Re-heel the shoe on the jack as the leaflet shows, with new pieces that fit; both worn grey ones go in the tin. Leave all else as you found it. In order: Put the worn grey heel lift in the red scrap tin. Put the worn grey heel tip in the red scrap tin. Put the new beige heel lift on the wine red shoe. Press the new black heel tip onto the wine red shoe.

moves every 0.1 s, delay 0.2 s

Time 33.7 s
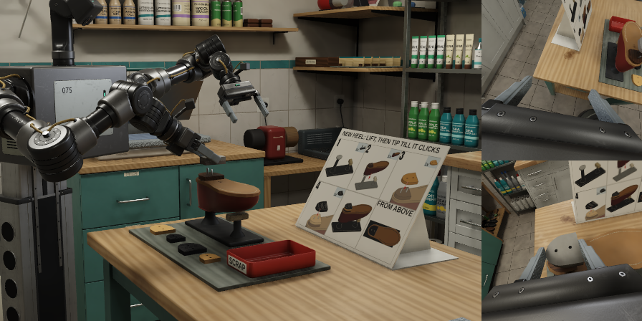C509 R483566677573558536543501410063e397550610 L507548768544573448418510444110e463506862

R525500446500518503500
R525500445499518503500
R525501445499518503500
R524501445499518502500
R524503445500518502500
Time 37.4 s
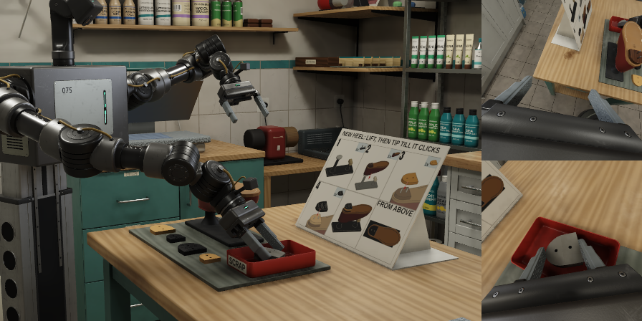C509 R518608598566568468456500410064e409553624 L507548768544573448418510444110e463506862

hold
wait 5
R499500499
hold
hold
hold
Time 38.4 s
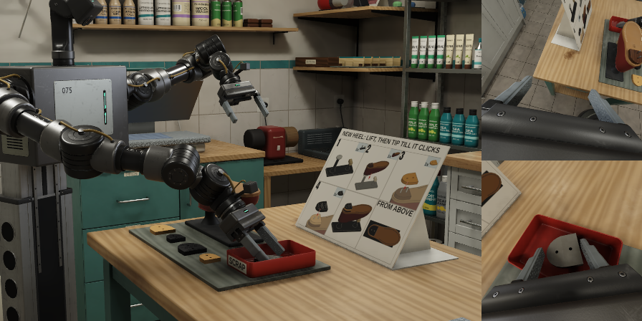C509 R518608597566568468456500410070e409553624 L507548768544573448418510444110e463506862

R500492500
R500483500
R499471500500499499500
R496466501501498499516
R485471501501493499500
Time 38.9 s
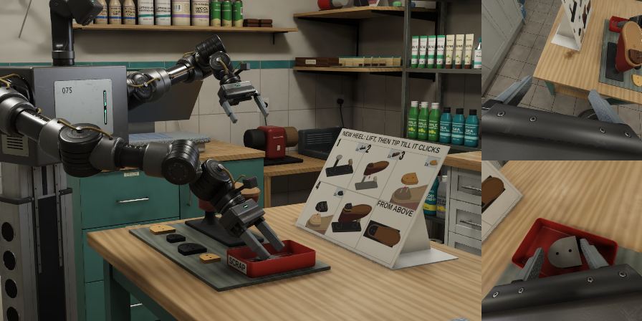C509 R518603597566568468457500410070e408550622 L507548768544573448418510444110e463506862

R473480504500488499500
R462491506500483498500
R458497511501481497500
R455501516501480497500e448516467
R455502522500480498500
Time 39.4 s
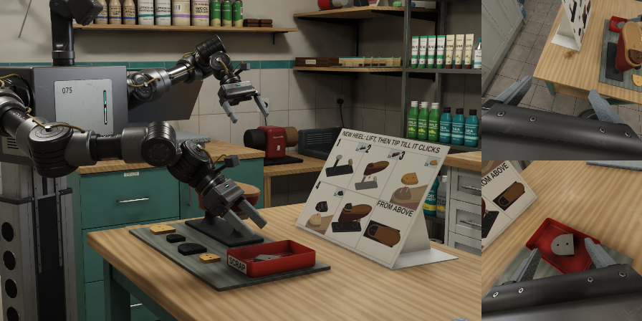C509 R505594600573566483476501403086e391551605 L507548768544573448418510444110e463506862

R455503529500480498500
R456503534501481498500
R457504540501482498500
R460505544501483498500
R464506549501485498500
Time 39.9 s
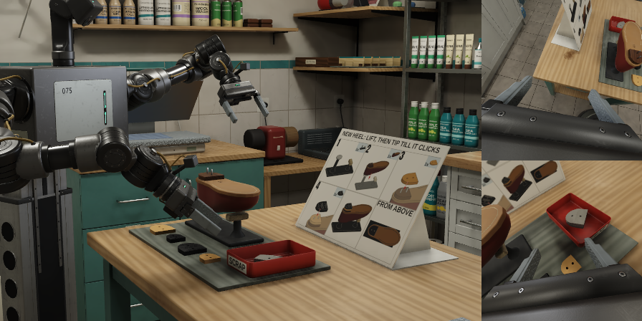C509 R483594614577563506507501400086e369557595 L507548768544573448418510444110e463506862

R467505551501487498500
R470505552500489499500
R471505552500489499500
R471505552501489499500
R471505551501489499500
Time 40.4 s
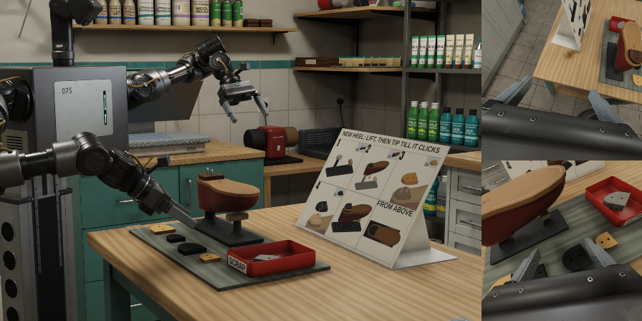C509 R467597639576561523528501404086e359562594 L507548768544573448418510444110e463506862

R471505551501490499500
R471505551500490499500
R473505548500490499500
R477504542500491499500
R482503531501493499500
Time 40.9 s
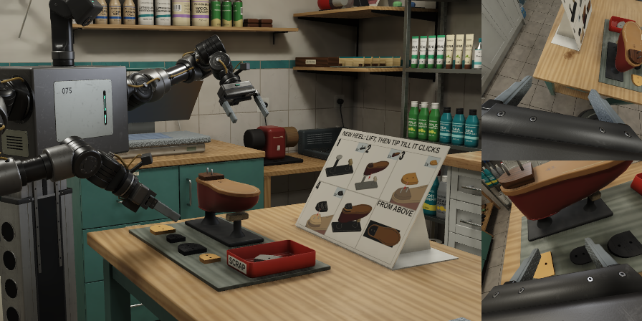C509 R453599663572559535544500410086e358568596 L507548768544573448418510444110e463506862

R488502521500496499500
R493501511
R497500505500499500500
hold
hold
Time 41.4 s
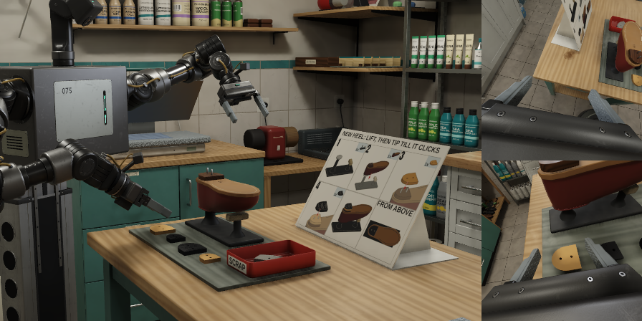C509 R447600673571558540550500413086e358571598 L507548768544573448418510444110e463506862

hold
R500506500
R500513500
R500519501
R500521501
R500519501
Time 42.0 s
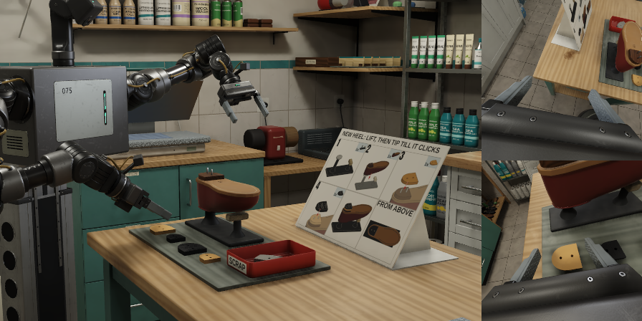C509 R447603673570558541550500413086e356574599 L507548768544573448418510444110e463506862

R500516501
R500510500
hold
hold
R500500500500500501466
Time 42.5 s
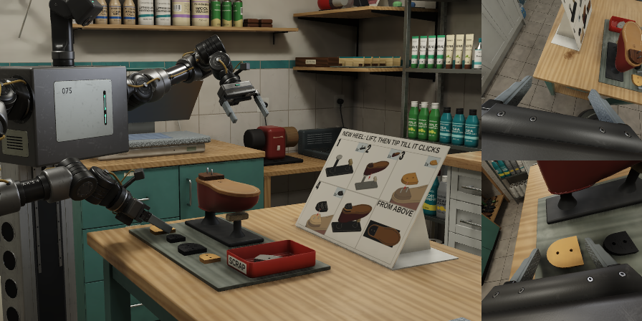C509 R448611674570558541550500413086e354579601 L507548768544573448418510444110e463506862

hold
R500500500500500500500
hold
hold
hold
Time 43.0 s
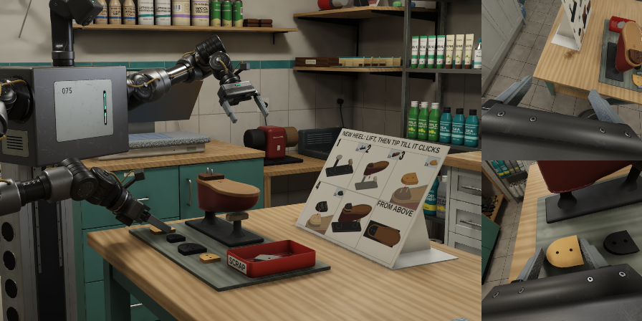C509 R448611674570559541550500413063e354579601 L507548768544573448418510444110e463506862

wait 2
R500492500
R500484500
R501471499
R501462498e518467487
R502452497
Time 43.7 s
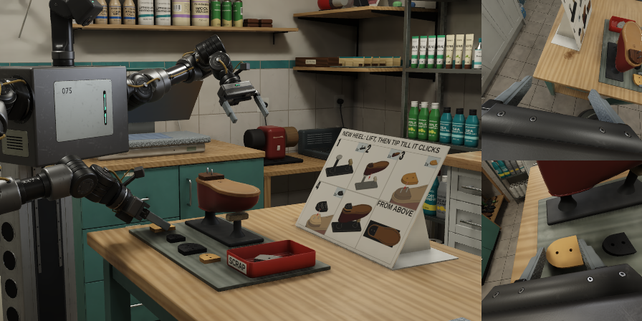C509 R448607674570559541550500413063e356575599 L507548768544573448418510444110e463506862

R503447496
R507445497
R511445499
R520450504
R530455509
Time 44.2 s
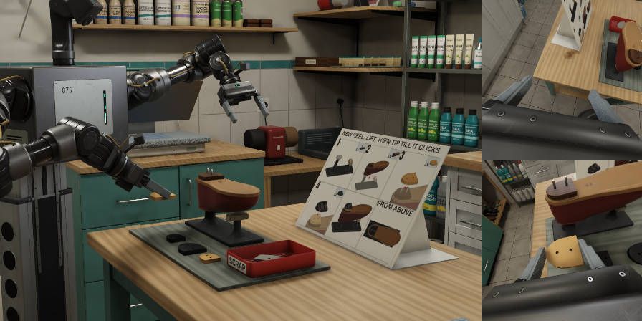C509 R450582672570558541550500413063e368553593 L507548768544573448418510444110e463506862

R539468515
R545479519
R546490521
R541497519
R532502515
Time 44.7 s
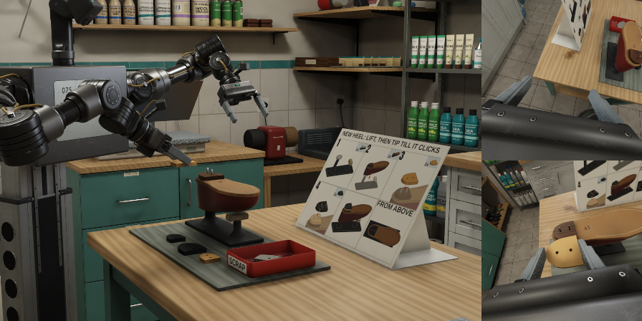C509 R467565678570559541550501413063e389540601 L507548768544573448418510444110e463506862

R523505510
R513508505
R506511502
R501509501500500500500
hold
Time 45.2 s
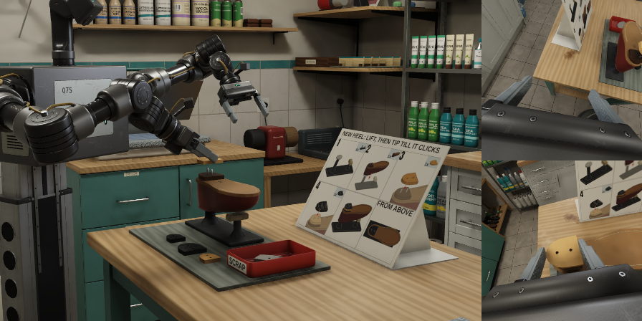C509 R479567684570559541550500413063e396543607 L507548768544573448418510444110e463506862

hold
hold
hold
R500502499
R500503499
R500505499
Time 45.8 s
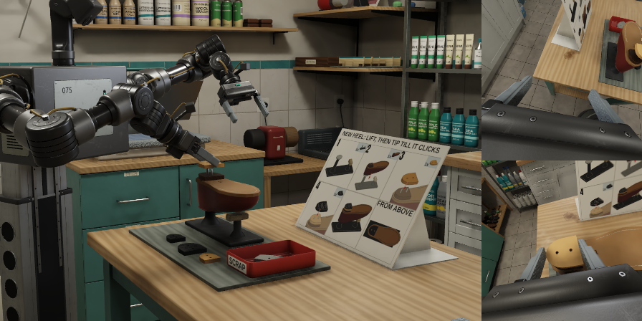C509 R480569684570559541550500413063e396544607 L507548768544573448418510444110e463506862

R500505500
R500507500
R500508500e498503499
R500509500
R500508500
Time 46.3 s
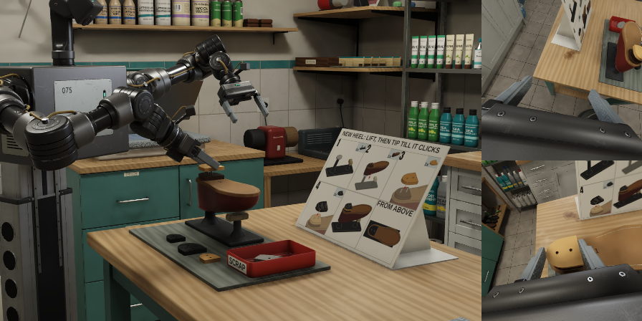C509 R480572684570559541550500413063e396546607 L507548768544573448418510444110e463506862

R499506500
hold
hold
hold
R500501500500500500523
